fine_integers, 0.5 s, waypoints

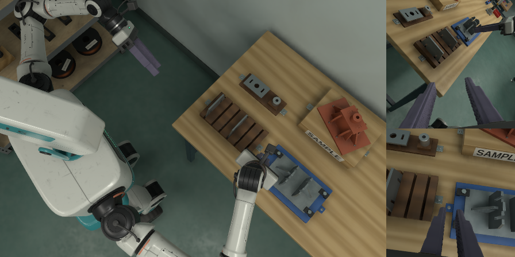R 523 -335 127, 49 8 -87, 17 -99 0, 18. L 400 121 225, 19 -78 -60, -42 -62 66, 53. Base. Camera 225 -338 1155, 16 22 -96, 81 -59 0
52260,-33532,12719,-29860,-2600,-7907,1783,40034,12123,22534,22194,-3966,4537,5293,0,0,0

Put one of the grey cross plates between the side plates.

53075,-18243,11549,-29760,-2696,-7963,1783,40005,12132,22549,22175,-3961,4547,5293,-23,-2,1
